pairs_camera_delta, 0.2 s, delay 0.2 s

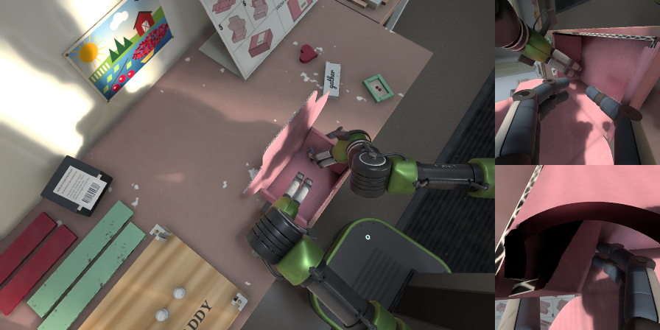R 199 -55 851, -42 -9 90, -63 74 -22, 37, tips 0 -22 145, 12 35 147, -12 29 147. L 119 52 741, 45 -51 74, -36 65 67, 24, tips 0 21 145, 12 -20 146, -12 -20 147. Base. Camera 826, -3 -32 -95

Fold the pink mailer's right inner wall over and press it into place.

R: position x=+1 y=-3 z=+1 rotation rx=+0.0 ry=+0.2 rz=+0.1 grip=-8 thumb thumb_x=+0 thumb_y=+8 thumb_z=+0 index index_x=+0 index_y=-1 index_z=+0 middle middle_x=+0 middle_y=-1 middle_z=+0 | L: position x=+1 y=+2 z=+6 rotation rx=+0.8 ry=+0.9 rz=-0.1 grip=+9 thumb thumb_x=+0 thumb_y=+10 thumb_z=+1 index index_x=+0 index_y=+0 index_z=+0 middle middle_x=+0 middle_y=+0 middle_z=+0 | base forward=+0 left=+0 turn_left=+0.0
